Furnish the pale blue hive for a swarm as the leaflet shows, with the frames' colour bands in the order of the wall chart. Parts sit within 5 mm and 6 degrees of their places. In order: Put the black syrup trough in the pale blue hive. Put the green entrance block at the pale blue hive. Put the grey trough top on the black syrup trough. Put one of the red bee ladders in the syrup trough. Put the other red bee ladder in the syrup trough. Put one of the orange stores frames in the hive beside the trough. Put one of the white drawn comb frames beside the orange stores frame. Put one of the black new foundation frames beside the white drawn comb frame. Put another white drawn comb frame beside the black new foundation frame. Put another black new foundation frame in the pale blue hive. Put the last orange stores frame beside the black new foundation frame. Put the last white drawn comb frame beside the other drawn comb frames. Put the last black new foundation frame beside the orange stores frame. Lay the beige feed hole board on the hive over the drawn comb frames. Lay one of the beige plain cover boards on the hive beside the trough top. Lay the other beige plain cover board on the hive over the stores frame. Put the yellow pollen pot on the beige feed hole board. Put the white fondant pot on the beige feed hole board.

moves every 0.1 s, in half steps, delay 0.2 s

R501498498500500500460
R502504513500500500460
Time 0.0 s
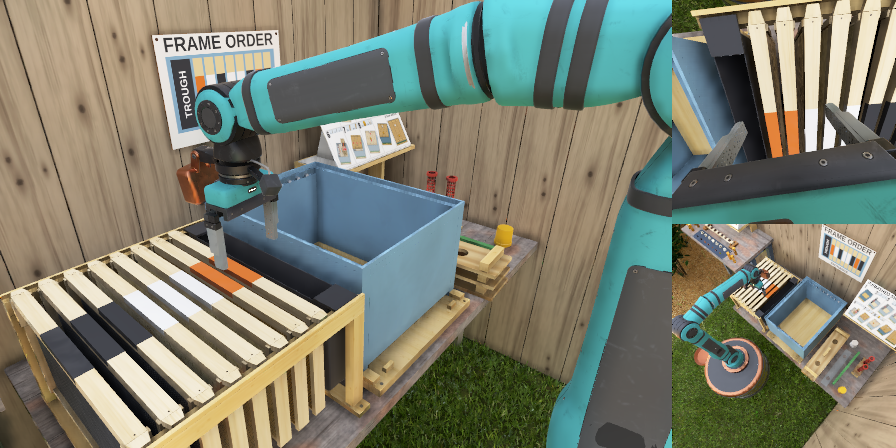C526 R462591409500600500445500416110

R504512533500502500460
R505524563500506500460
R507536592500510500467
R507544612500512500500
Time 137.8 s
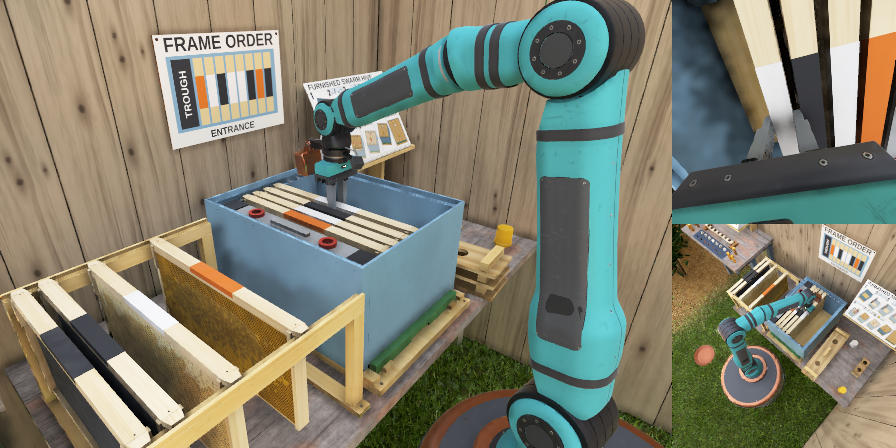C526 R499614504500600500434500425027

hold
hold
R501498498
hold
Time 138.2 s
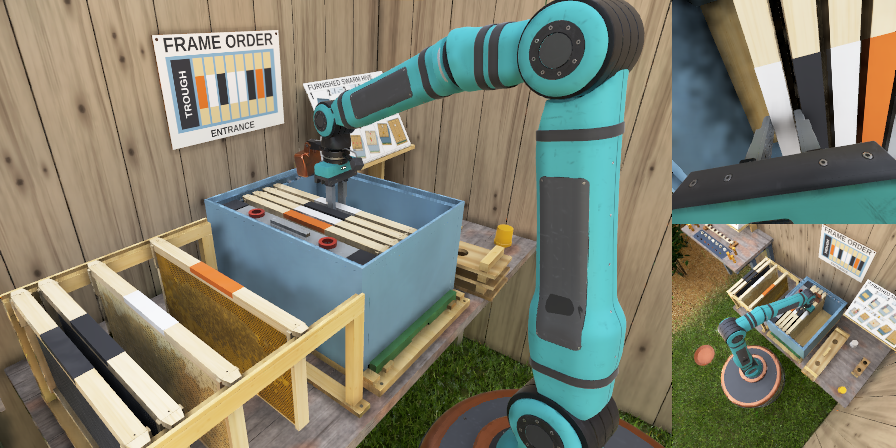C526 R499614505500600500434500425029

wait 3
R499470497
R499440497
R494410490
R487398479
R463414451
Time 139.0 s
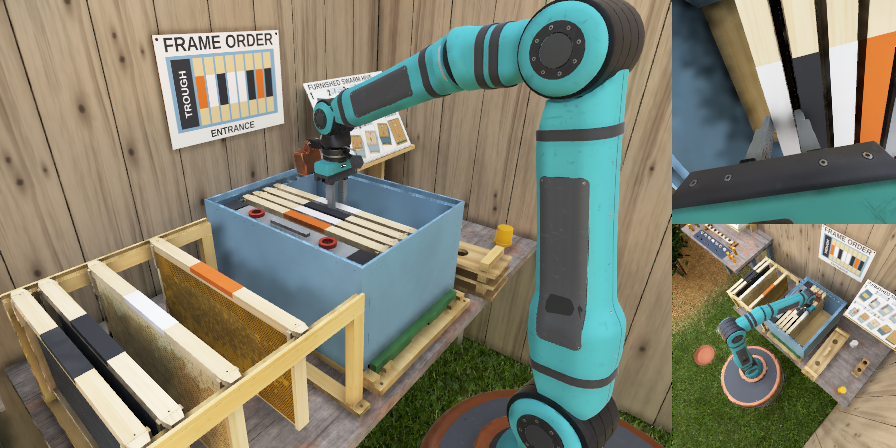C526 R499610505500600500434500425029

R439440421500500500505
R420464394
R410480379
R406490374
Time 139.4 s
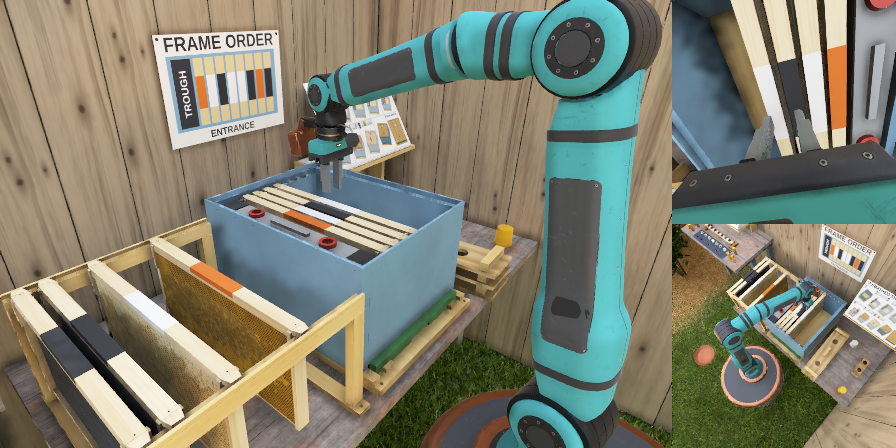C526 R493598497500600500434500425035

R405496373
R403500372
R403500372
R403502372
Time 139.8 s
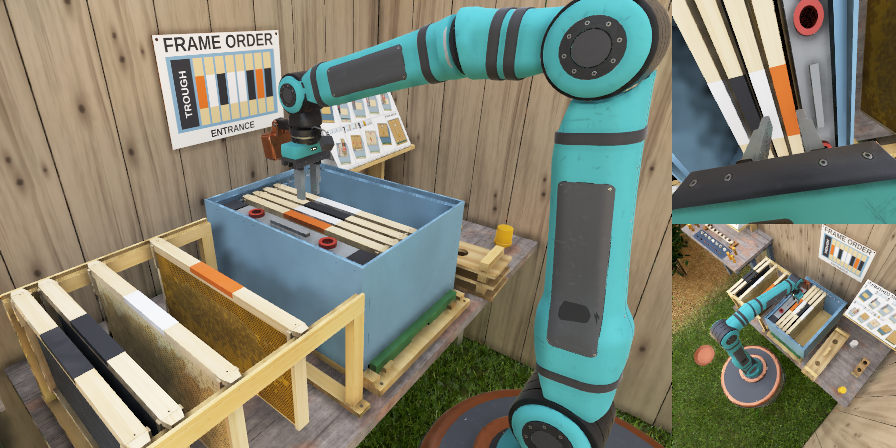C526 R479596479501600500434501425034

R403502372
R405502373
R405502373
R405502373
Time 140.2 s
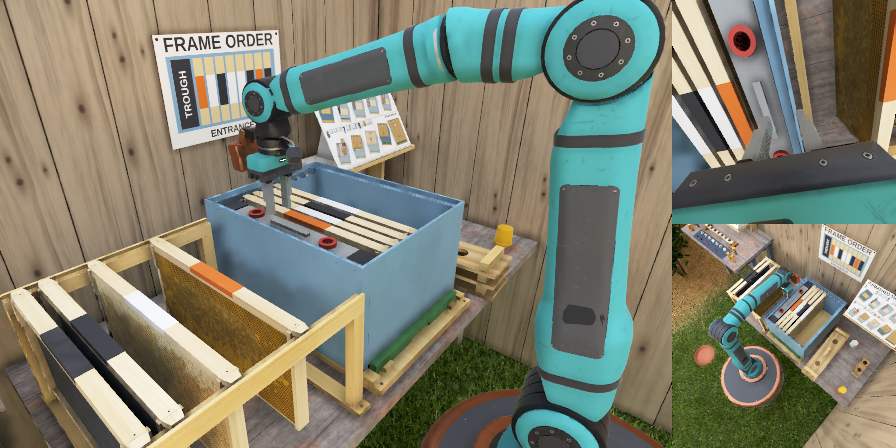C526 R464597459501600500434501425034

R403502372
R403502372
R403502372
R405504373
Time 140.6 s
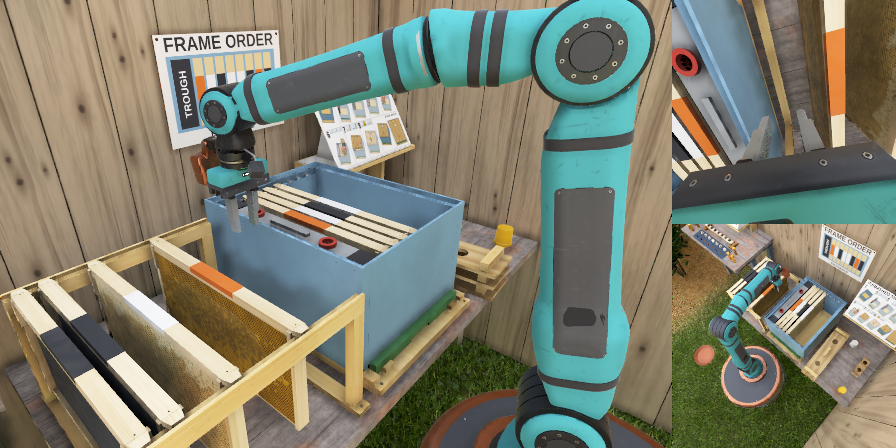C526 R449597440501600500434501425034

R405504373
R405504373499500502500
R403504372
R405504373
